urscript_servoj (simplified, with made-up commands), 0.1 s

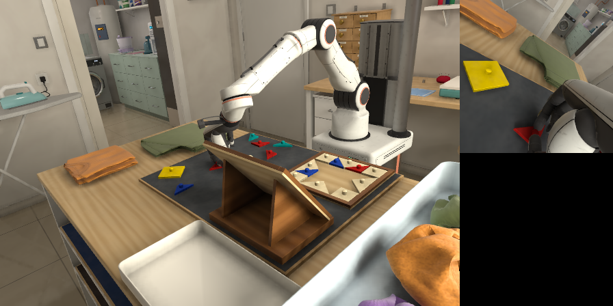R joints -4 36 78 -65 95 86, 689 -94 19, 0 0 -100, -17 -99 0, 0, tips 24 50 155, 26 81 157, 9 62 105, -14 57 94, -31 55 84. Torso joints 372. Base. Camera 1250 775 510, -53 -75 -40, -79 61 -10
servoj([-0.0657, 0.6216, 1.3559, -1.1400, 1.6533, 1.5079])
rq_move(254)
set_thumb([0.024, 0.050, 0.155])
set_index([0.026, 0.081, 0.157])
set_middle([0.009, 0.062, 0.105])
set_ring([-0.014, 0.057, 0.094])
set_little([-0.031, 0.055, 0.084])
set_torso([0.372])
set_base([0.000, 0.000, 0.0000])

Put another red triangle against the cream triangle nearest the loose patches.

servoj([-0.0654, 0.6229, 1.3560, -1.1389, 1.6526, 1.5076])
rq_move(255)
set_thumb([0.025, 0.052, 0.153])
set_index([0.027, 0.079, 0.155])
set_middle([0.009, 0.062, 0.100])
set_ring([-0.014, 0.057, 0.090])
set_little([-0.030, 0.056, 0.080])
set_base([0.000, 0.000, 0.0001])
